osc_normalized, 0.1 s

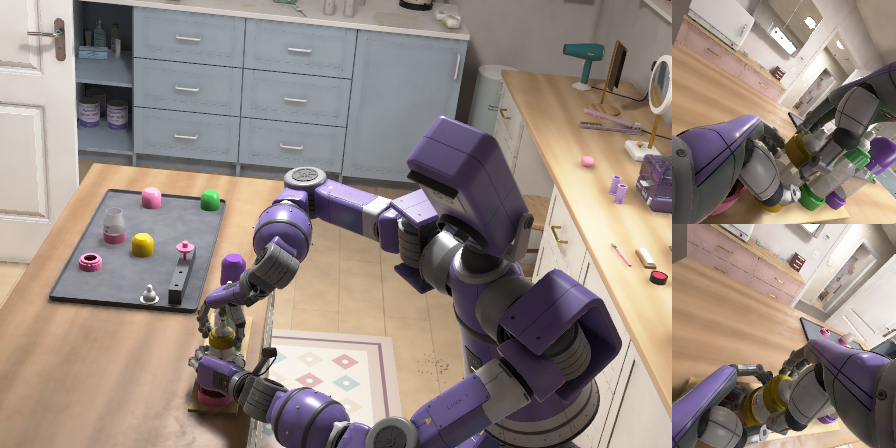R 419 -342 100, 0 0 -100, 54 -84 0, 55, tips 14 10 125, 24 81 126, 6 81 126, -9 42 57. L 420 -338 57, -48 -82 -31, -86 50 0, 49, tips 15 -15 124, 24 -79 126, 6 -79 125, -10 -43 56. Base. Camera 1054 1030 1155, -48 -75 -46, -86 49 10

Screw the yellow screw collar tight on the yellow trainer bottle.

[-0.001, 0.001, 0.006, -0.002, 0.000, 0.316, -0.22, 0.000, 0.000, 0.000, 0.000, 0.000, 0.000, 0.000, 0.000, 0.000, 0.004, -0.009, 0.010, 0.000, 0.000, 0.000, 0.000, 0.000, 0.000, 0.29, 0.000, 0.000, 0.000, 0.000, 0.000, 0.000, 0.000, 0.000, 0.000, 0.000, 0.000, 0.000, 0.000, 0.000, 0.000]
